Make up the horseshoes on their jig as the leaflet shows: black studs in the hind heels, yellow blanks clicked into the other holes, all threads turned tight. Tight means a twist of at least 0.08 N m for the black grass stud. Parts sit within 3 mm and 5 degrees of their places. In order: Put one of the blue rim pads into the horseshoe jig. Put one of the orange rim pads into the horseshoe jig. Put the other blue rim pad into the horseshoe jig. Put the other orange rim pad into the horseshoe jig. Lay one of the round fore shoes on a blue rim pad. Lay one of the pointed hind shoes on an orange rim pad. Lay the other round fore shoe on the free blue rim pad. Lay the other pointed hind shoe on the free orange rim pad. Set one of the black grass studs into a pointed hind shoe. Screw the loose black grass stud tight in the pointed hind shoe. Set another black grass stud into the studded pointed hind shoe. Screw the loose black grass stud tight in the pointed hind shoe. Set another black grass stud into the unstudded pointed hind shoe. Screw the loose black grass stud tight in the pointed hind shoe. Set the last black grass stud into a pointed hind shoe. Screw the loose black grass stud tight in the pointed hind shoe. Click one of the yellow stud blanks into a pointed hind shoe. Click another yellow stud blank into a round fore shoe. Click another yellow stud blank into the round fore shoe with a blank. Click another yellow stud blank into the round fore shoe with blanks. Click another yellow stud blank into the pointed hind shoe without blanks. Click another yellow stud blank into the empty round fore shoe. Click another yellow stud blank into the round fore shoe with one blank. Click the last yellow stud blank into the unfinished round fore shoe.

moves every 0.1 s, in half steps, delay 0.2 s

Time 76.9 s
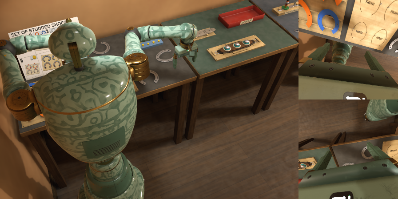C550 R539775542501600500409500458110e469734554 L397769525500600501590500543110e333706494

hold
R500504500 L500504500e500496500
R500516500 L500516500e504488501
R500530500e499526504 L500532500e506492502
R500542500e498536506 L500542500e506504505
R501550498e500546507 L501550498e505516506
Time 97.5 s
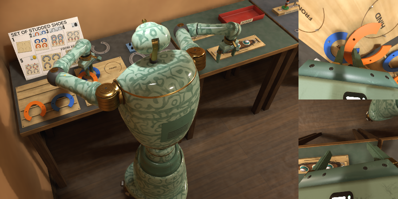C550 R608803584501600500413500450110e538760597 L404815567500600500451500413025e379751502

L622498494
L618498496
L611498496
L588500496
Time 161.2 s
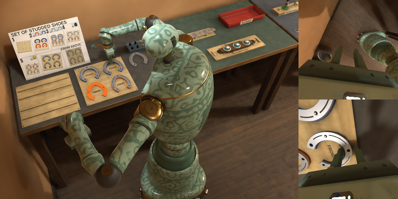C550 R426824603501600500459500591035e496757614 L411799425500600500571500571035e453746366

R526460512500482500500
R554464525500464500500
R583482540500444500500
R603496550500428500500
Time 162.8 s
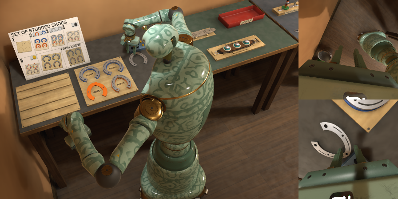C550 R461821620500600500404500529035e531750625 L411799425500600500571500571035e453746366

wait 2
R501506498501500498500
R501514498
R501526498
R501534498
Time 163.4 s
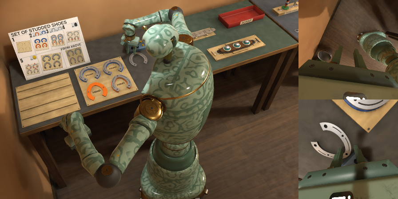C550 R461823620500600501404500529035e531750625 L411799425500600500571500571035e453746366

R500530500
R500518500
R501508498
hold
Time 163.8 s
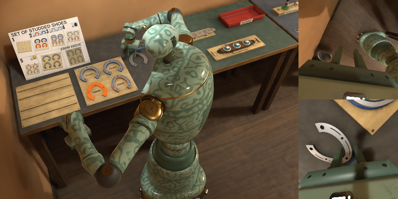C550 R461829620501600501404500529035e529753625 L411799425500600500571500571035e453746366

hold
R503502500498500499465
hold
R500500500
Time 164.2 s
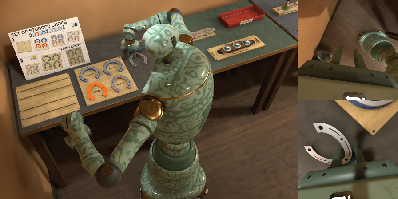C550 R461829620501600500404501529021e529753625 L411799425500600500571500571035e453746366

hold
R500496500
R500488500
R498468496
R494446491
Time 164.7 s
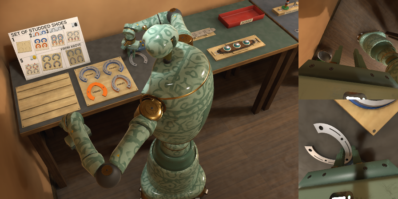C550 R461829620501600500404501529022e530753625 L411799425500600500571500571035e453746366

R479438474
R460450453
R443470432
R430488417500498500500
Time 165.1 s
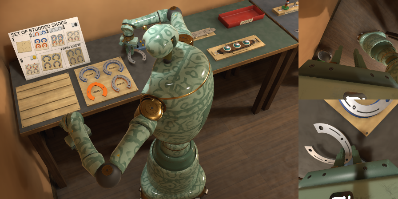C550 R455817612501600500404501529022e526749624 L411799425500600500571500571035e454746366

R423494409
R423496407500498500500
R424498405
R424498405
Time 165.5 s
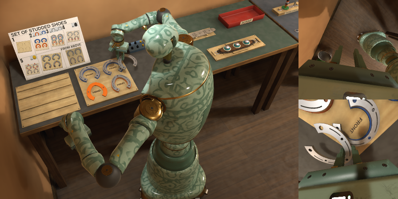C550 R438817593501600501404500528022e507750620 L411799425500600500571500571035e453746366

R423498407500498500500
R423498407
R423498407
R423498407500498500500
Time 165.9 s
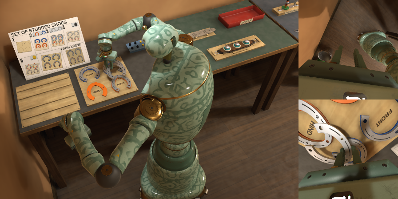C550 R424817575501600501404500528022e487752608 L411799425500600500571500571035e453746366

R423496407
R426496409499498502500
R436498422
R452500441
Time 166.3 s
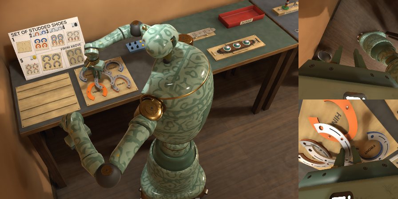C550 R407817555501600501404500527022e470752589 L411799425500600500571500571035e453746366

R469504464500498500500
R486508485
R495510496
R500506500
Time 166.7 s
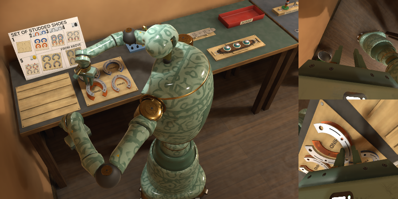C550 R400819546500600502403500526022e464753577 L411799425500600500571500571035e453746366

R502504501498500499500
hold
R503500500
hold
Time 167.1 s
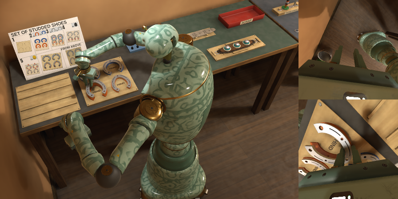C550 R400820546501600501403500526022e464754577 L411799425500600500571500571035e453746366

hold
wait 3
R502506501
R502514501
R502516501
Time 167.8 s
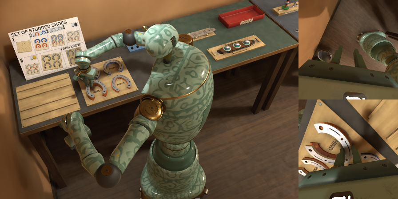C550 R400822546501600501403500526022e464755577 L411799425500600500571500571035e453746366

R502514501
R501508498
hold
hold
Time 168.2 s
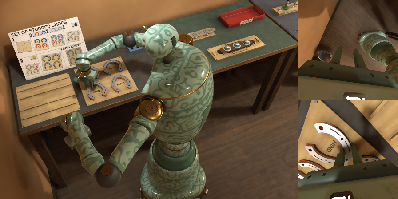C550 R400825546501600501403500526022e464757576 L411799425500600500571500571035e453746366

hold
R502498501500502500513
hold
R503498500500500500500
hold
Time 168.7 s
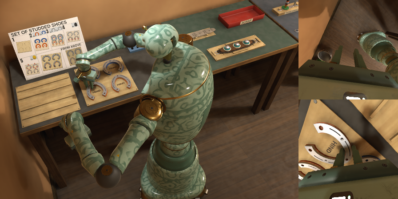C550 R400824546500600501404500527035e464757576 L411799425500600500571500571035e453746366

R500496500
R500486500
R507468508
R516448519500502500500e513478532
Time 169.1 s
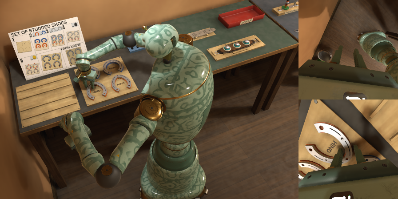C550 R400823546501600501404500526035e464756576 L411799425500600500571500571035e453746366

R532448541500506500500
R552466567500508500500
R565482587500510500500
R575494597498512499500
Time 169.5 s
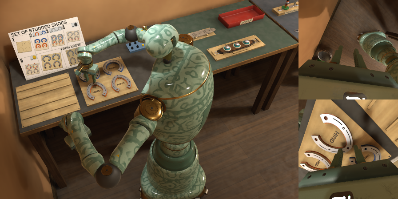C550 R408814557500600501405500531035e470752588 L411799424500600500571500571035e453746366

R577498601498512499500
R579500602500512497500
R579500602501512498500
R579500602500510500500
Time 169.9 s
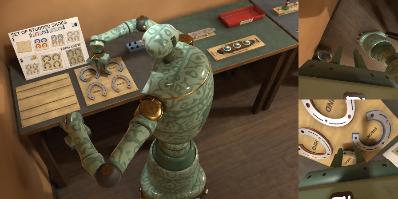C550 R422813576500600500407500538035e486750607 L411799425500600500571500571035e454746366

R579500602498510499500
R579500602500512497500
R579500602501512498500
R578500599500512500500
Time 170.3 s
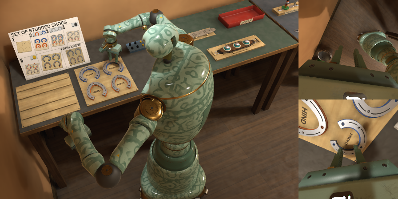C550 R438813598500600500411500545035e507749619 L411799425500600500571500571035e454746366

R578500599500512500500
R577500601501512498500
R575500599501512498500
R575500597500512500500
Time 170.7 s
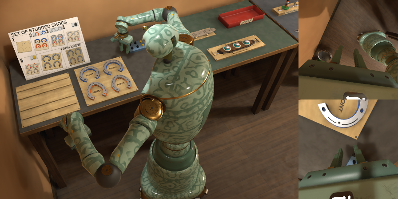C550 R455813620500600500415500553035e526748625 L411799425500600500571500571035e454746366

R566504585500510500500
R551510566501508498500
R532516541
R514518518500502500500
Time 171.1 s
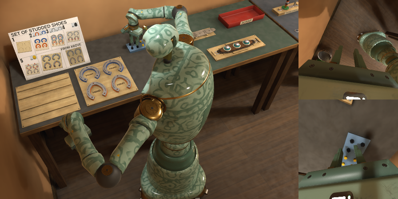C550 R468814638500600500419500559035e538748625 L411799425500600500571500571035e454746366

R505516506
R502510501
hold
hold
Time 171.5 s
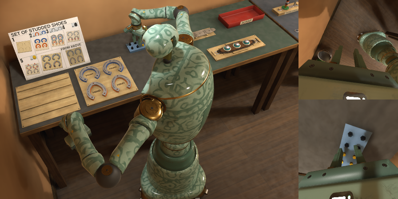C550 R470818641500600499420500560035e539749625 L411799425500600500571500571035e454746366

R500500500
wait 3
R504506495500500500491
R506512492
R505524494503502500500
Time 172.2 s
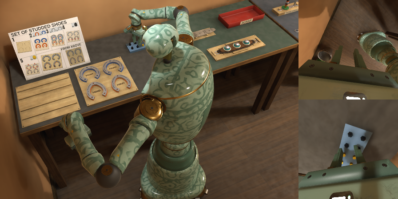C550 R471819641500600500420500560026e539749625 L411799425500600500571500571035e453746366

R502532497
R500528500500500500500
R502518501
hold
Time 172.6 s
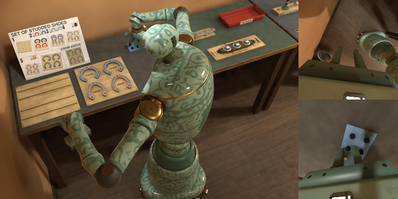C550 R471824640501600501420500561026e539751625 L411799425500600500571500571035e453746366

R501502498
hold
hold
R500500500500500500483
hold
